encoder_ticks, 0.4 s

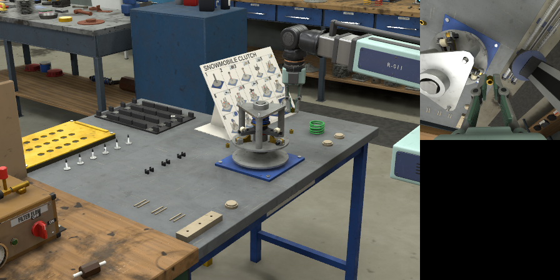R joints 5 94 40 40 0 -94 -123, 587 -45 204, 0 -1 -100, -88 -47 0, 12. Torso joints 701. Base. Camera -333 1516 795, 59 -72 -36, -78 -62 -2
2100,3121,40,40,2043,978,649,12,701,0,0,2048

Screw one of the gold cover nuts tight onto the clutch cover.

1992,3147,61,61,2048,951,260,0,701,0,0,2048
